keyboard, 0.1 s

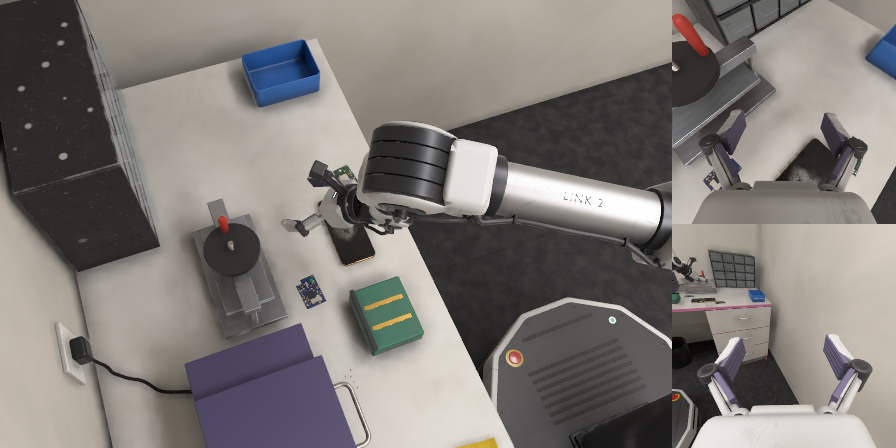R 848 851 1062, -99 7 12, 11 -18 98, 96. L -35 1028 576, -72 60 34, 43 0 90, 93. Camera 1139, 3 89 46, 100 -3 0

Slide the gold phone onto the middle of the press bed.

L> d9 f5 e4
